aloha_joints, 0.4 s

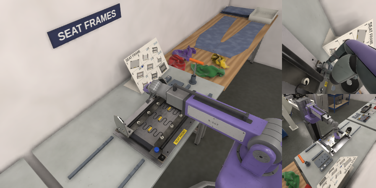R joints 5 85 86 -32 -52 6, 705 -149 131, -10 -46 -88, 99 -16 -2, 0, tips 15 36 122, 16 62 122, 7 33 74, -8 28 68, -17 31 59. Torso joints 716. Base. Camera 166 605 999, 47 -56 -68, -79 -61 -4
[0.094, 1.486, 0.086, -0.551, -0.904, 0.113, 0.00, 0.015, 0.036, 0.122, 0.016, 0.062, 0.122, 0.007, 0.033, 0.074, -0.008, 0.028, 0.068, -0.017, 0.031, 0.059, 0.716, 0.000, 0.000, 0.000]

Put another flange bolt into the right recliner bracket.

[0.266, 1.405, 0.033, -0.453, -0.574, -0.315, 0.00, 0.016, 0.043, 0.119, 0.017, 0.057, 0.121, 0.007, 0.033, 0.073, -0.008, 0.028, 0.066, -0.016, 0.031, 0.060, 0.716, 0.000, 0.000, 0.000]
